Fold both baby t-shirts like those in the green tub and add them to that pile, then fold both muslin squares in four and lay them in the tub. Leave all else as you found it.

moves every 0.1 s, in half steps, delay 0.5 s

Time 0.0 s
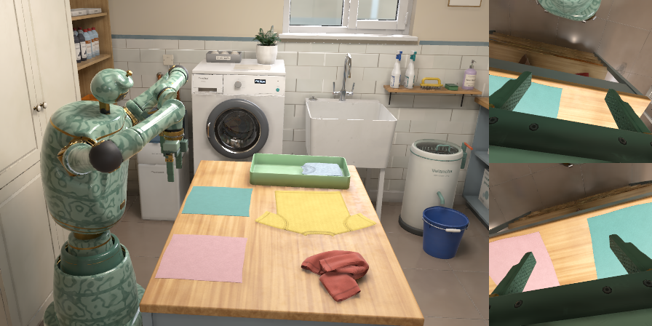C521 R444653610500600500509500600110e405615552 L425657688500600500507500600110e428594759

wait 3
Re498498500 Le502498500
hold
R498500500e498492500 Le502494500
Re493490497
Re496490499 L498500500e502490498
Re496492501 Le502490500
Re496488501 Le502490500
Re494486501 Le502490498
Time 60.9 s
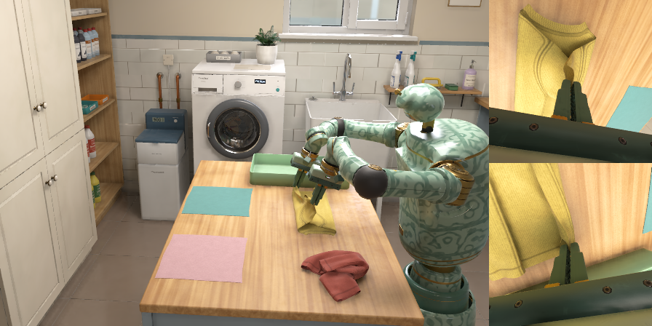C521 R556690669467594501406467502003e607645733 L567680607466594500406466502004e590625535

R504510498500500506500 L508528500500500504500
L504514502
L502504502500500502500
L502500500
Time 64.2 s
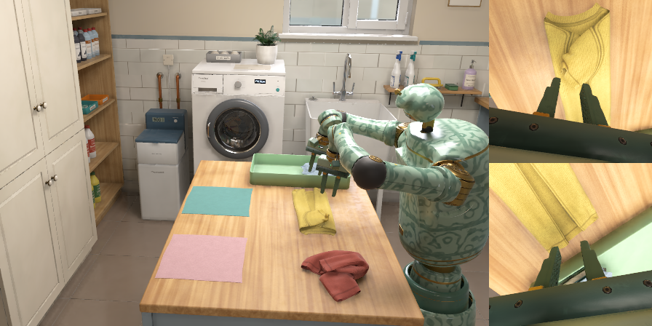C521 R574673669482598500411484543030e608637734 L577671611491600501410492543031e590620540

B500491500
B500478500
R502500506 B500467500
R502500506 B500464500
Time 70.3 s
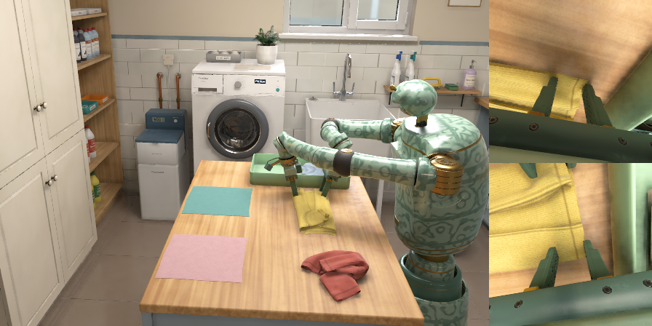C521 R583696668475597501501500600038e601648739 L555697667525597499502500600039e591641614

hold
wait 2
R502502494500500500490 L502502494500500500490
R501502488500500500490 L501502488500500500490e491510477
R501502488500500500490 L501502488
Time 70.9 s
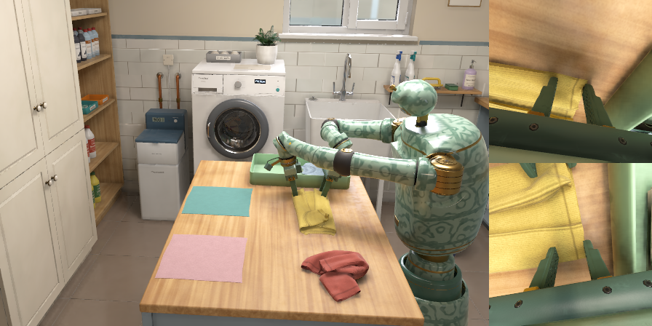C521 R583696668475597501501500600038e601648739 L555697667525597499502500600039e591641614

hold
hold
hold
hold
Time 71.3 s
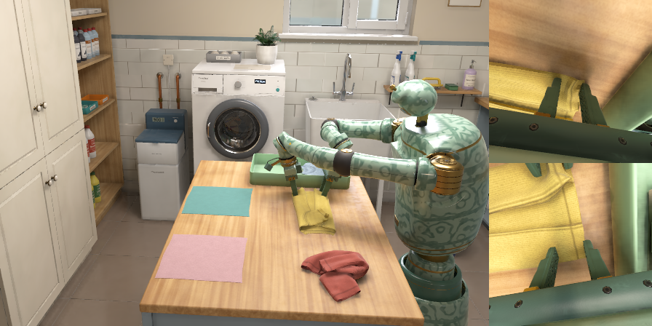C521 R583696667475597501502500600028e600648738 L556697666525597499502500600029e590642612

hold
R500502494498500498490 L500502494500500500490
R501502488 L499502488
R501502490500500500497 L499502490500500500497
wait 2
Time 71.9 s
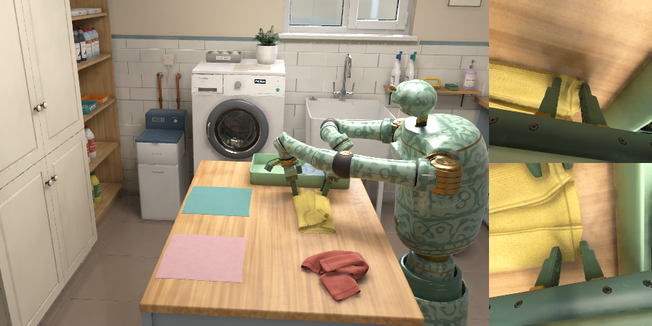C521 R583696666475597501502500600028e600648737 L556697665525597499502500600029e590642611

hold
hold
R500502496500500500492 L500502496500500502492
R500502494500500500492 L500502492500500502492
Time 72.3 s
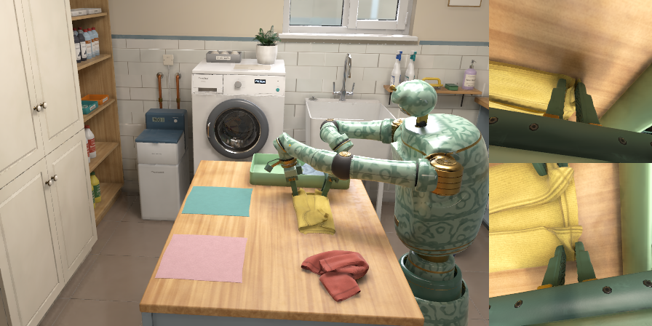C521 R583696665475597500502500600016e599648736 L556697664525597499502500600016e589642609

R500502494
hold
hold
hold
R502492496 L500490496
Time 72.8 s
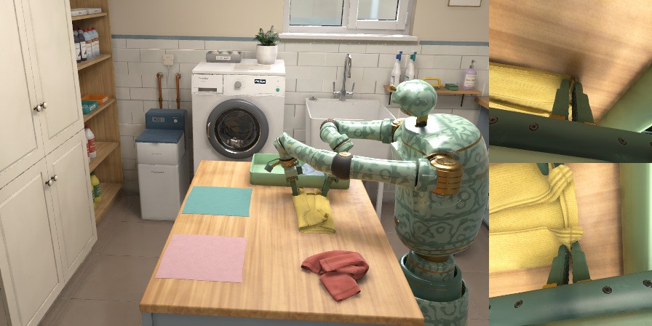C521 R583696664475597500502500600007e599648736 L556697663524597499502500600007e588642608

R502478492 L500476492
R501464488 L499462486500500500495
R503452482500500500495 L501452482
R503450476502500500500 L503450478504500500500
R500452474506500500500 L500452472506500500500
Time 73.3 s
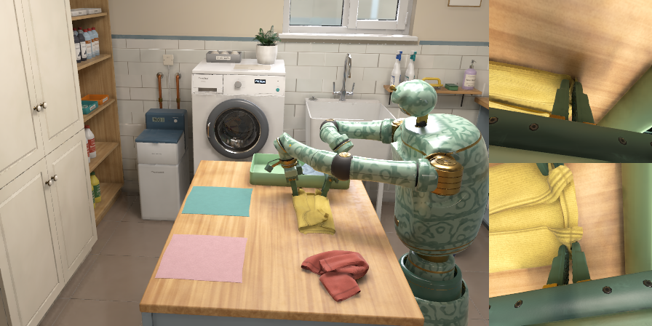C521 R583696664475597500502500600007e599648735 L556697663524597499502500600006e588642607

R500456468506500500500 L500454466506500500500
R500458464506500500500 L500458464506500498500
R502462462506500500500 L500462462506500498500
R502468460506500500500 L500468460504500500500
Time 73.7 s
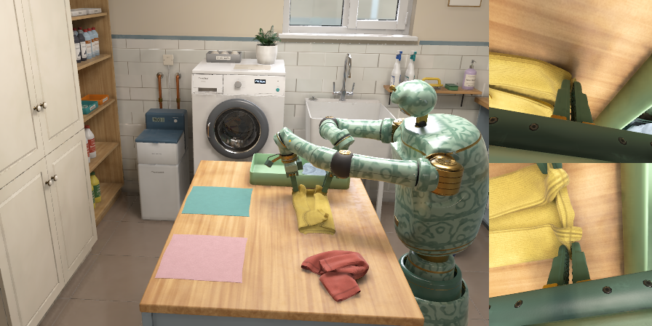C521 R583687660475597500502500600004e596641731 L555688660524597500502500600004e587637601

R501472456506500500500 L501472456506500500500
R499476454506500502500 L501474454506500500500
R500482460504500502500 L500480460504500500500
R502488472504500500500 L500488470502500500500
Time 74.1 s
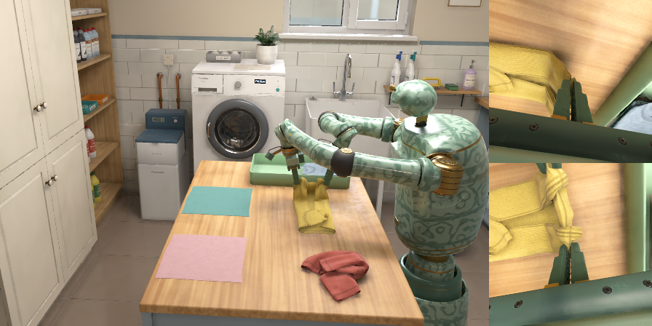C521 R583677652476597505502495600004e594632720 L555678651524597505502494600004e585633591

R501494486 L501494486502500500500
hold
hold
hold
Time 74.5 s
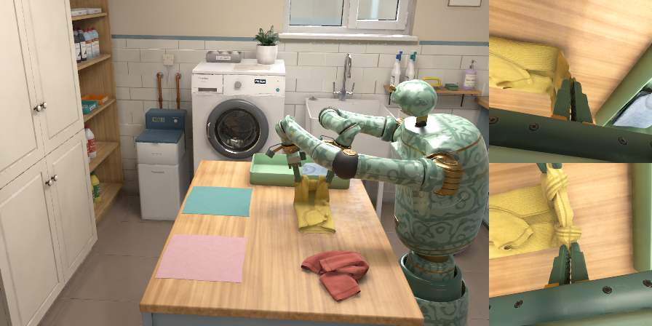C521 R582672643476597509502491600004e593626709 L555673642524597509502491600004e585631580

hold
B500501500
B500509500
B500522500
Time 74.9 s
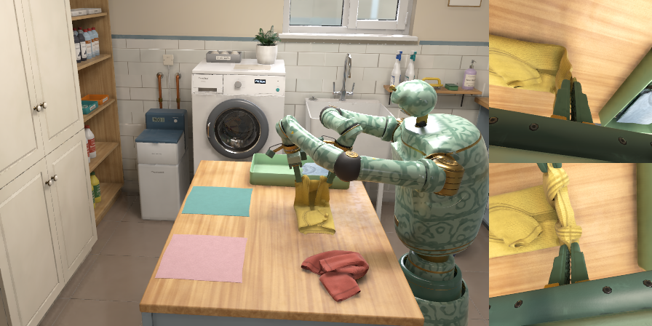C521 R582671640476597511502489599004e593625706 L555672640524597510502490599004e585630578

B500534500
B500541500
B500541499
B500532500
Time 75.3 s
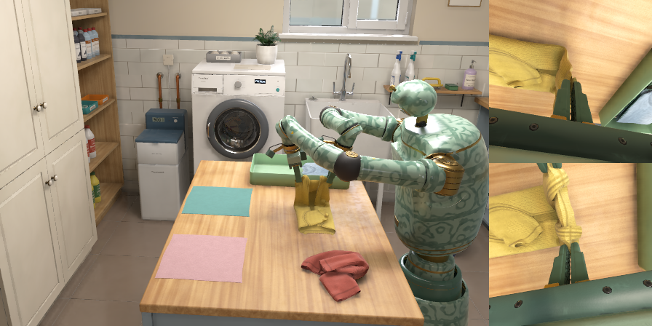C521 R582671640476597510502490599004e593625705 L555672639524597509502490599004e585630576

B500518500
hold
hold
hold
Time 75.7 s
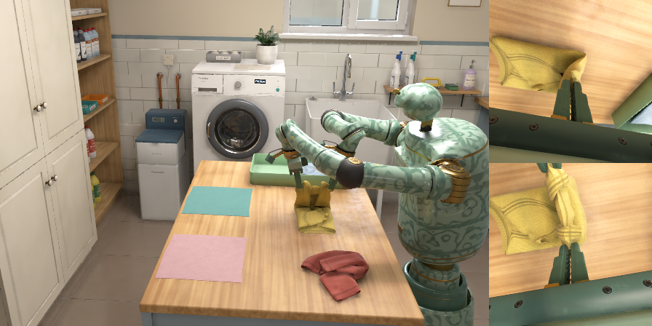C521 R581671622476596511502489599004e592625688 L554672621524597510502489599004e584631560

hold
hold
hold
R502502492502500500500 L504502492502500500500
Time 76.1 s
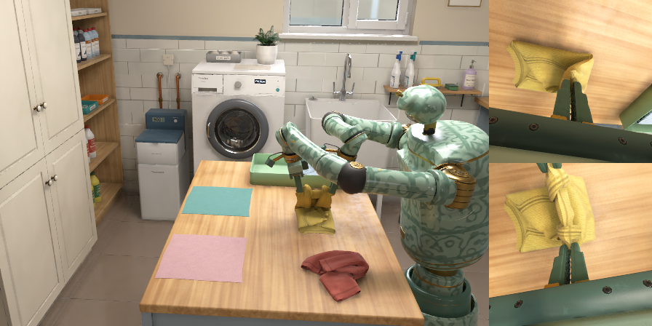C521 R581671619476597510502490599004e591625684 L554672618524597509502490599004e583631555

R503508480504500500500 L503508480504500500500
R506514468506500500500 L502514466506500500500
R506518464506500502500 L504518460508500500500
R504520462506498502500 L504522460508500500500
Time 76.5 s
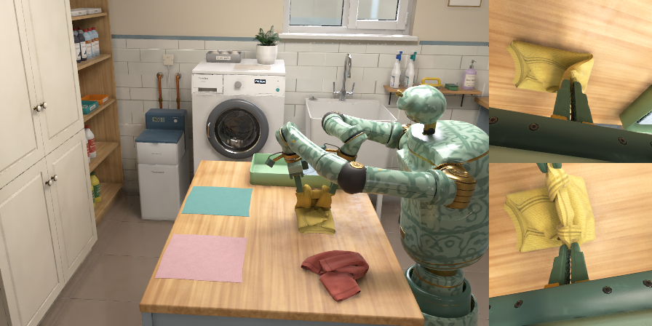C521 R581671618476597511502490599004e591625684 L553672617524597510502490599004e583630555

R504524464508498500500 L502524464508500500500
R502528466508500500500 L500528466508500500500
R502532468506500502500 L500530466506500500500
R502534470506500502500 L500534470506500500500
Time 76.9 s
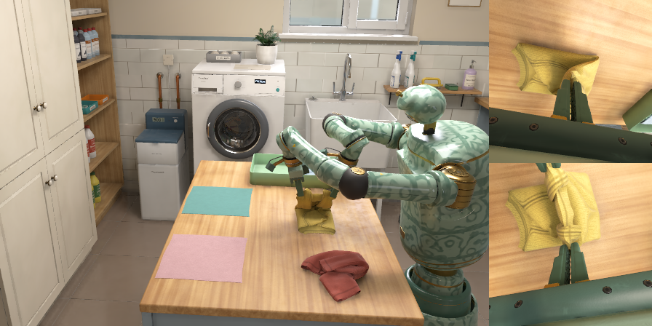C521 R581674612476596515502486599004e591626676 L554675611524596514502485599004e584634547

R500536472506500500500 L500536474506500500500
R501538476504500500500 L501538476506500500500
R501538480504500500500 L499538480506498502500
R501532486504500500500 L499532484506498502500
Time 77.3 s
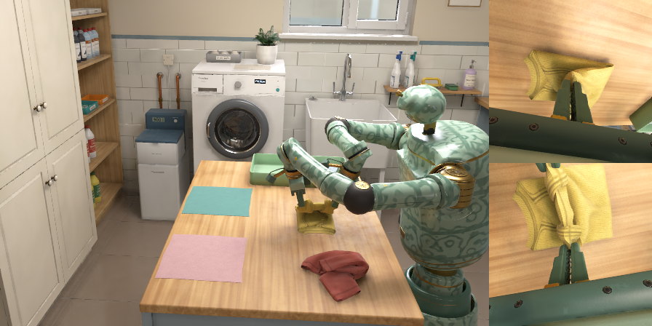C521 R582681604476595520502480598004e592628665 L554681603525595519502480598004e586641538

R501522490504498502500 L501522490
R502512496 L502512496
R502502500500500500500
hold
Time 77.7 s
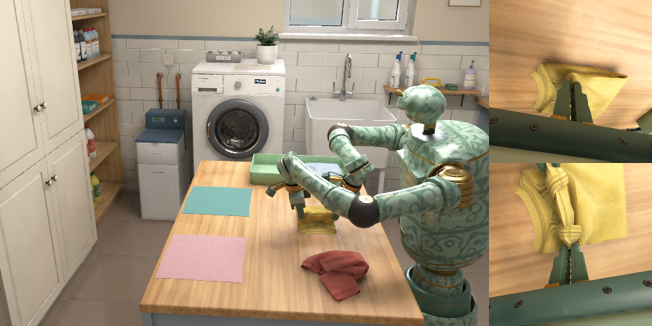C521 R581690598477594525502475597004e594632657 L554691597524594524501475597004e588648532

hold
R502498498500500500540 L500496498500500500540
R502494496 L500494496
R502492496 L500494496
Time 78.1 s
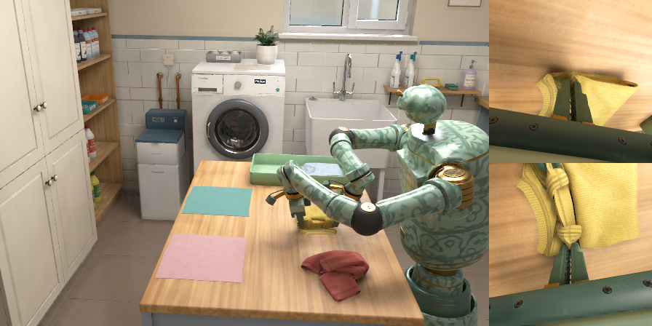C521 R582692598476593526502474596004e594634655 L554693596524594525501474597004e589651530

R500494496 L502494496
hold
R502498498
R502498500
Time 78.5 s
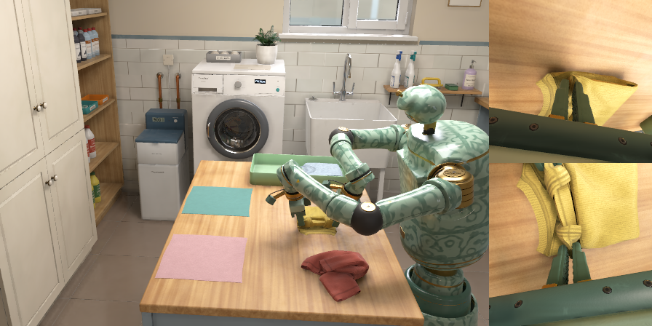C521 R582692597476594526502474596044e594634655 L554693596524594525501474597044e589651530

hold
hold
hold
hold
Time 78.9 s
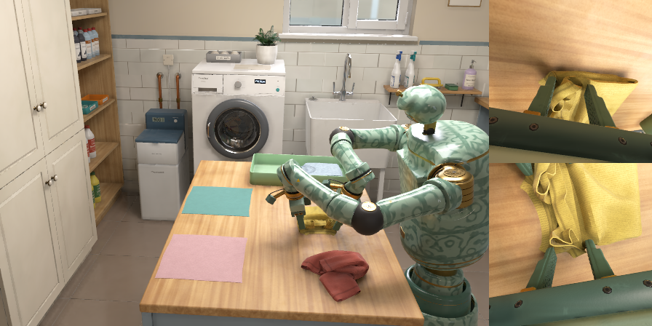C521 R581691596476594526502474596044e595633654 L554692595524594525501474597044e589650529

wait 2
R502494500494500500500 L500494498496500500500
R502490496490500501500 L502488494490500501500
R500484494484500499500 L502484494484500501500
R501480490480500499500 L502480492480500499500
R500480492478500501500e492502531 L501480490478500499500
R501480490478500501500 L501480490478502501500
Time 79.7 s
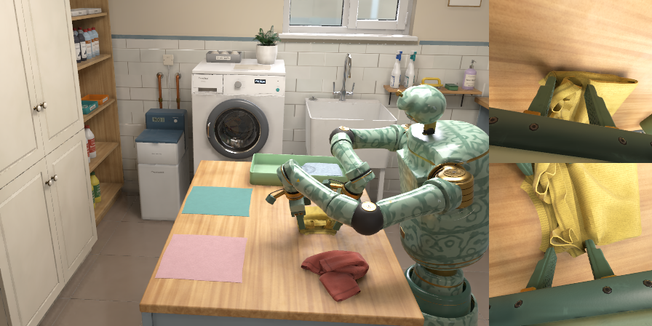C521 R582691596476594524502476597044e594633655 L554692595524594524501475597044e589650530

R502484492482500499500 L502482492482500501500
R500488496488500499500 L502488494486500501500
R500492496494500500500 L500494498
L500496500498500500500
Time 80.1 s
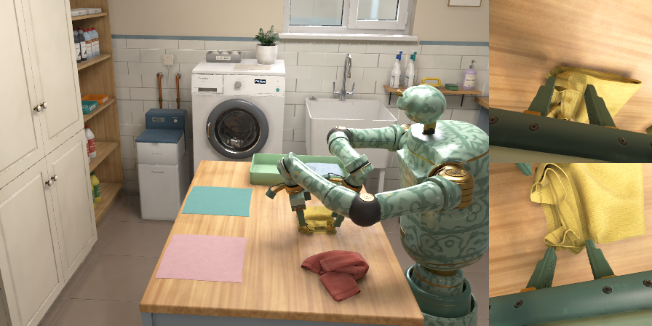C521 R581686594475597509502492600044e593634661 L554687593524597508502491600044e587643533

hold
hold
R502500502
R500500502
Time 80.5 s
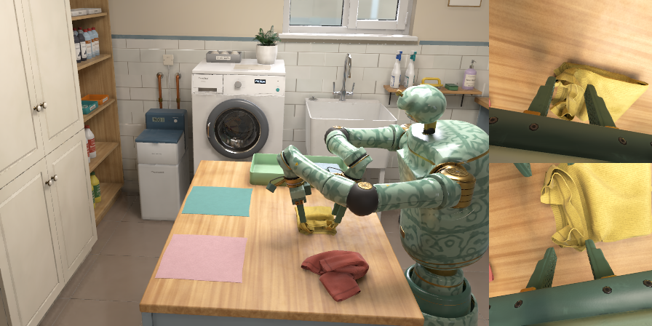C521 R581684593476597501502499600044e592635664 L554685592524597500502500600044e586638536

R494500504 L494498500
R489500509 L486496499
R483500513 L478494499
R479500513 L472492500
R477500513 L470492496500500500500
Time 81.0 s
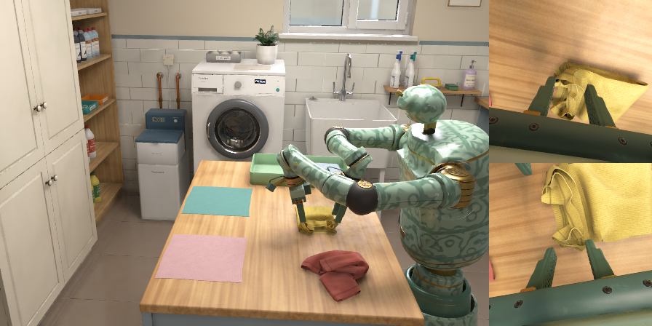C521 R581684593476597501502499600044e592635665 L554685592524597500502500600044e586638536

R477500513 L472494494
R481502511 L473496492
R485504509 L477496491
R484506505 L479496489
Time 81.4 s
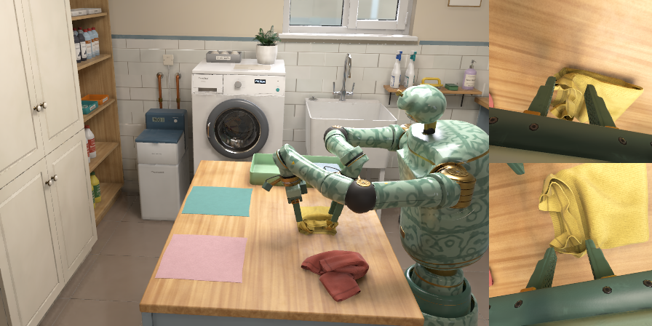C521 R577685596476597501502499600044e591636667 L549684591524597500502500600044e585637540

R486510503 L481498487
R488520501 L483498485
R490526501 L485498483
R494522496 L489500487
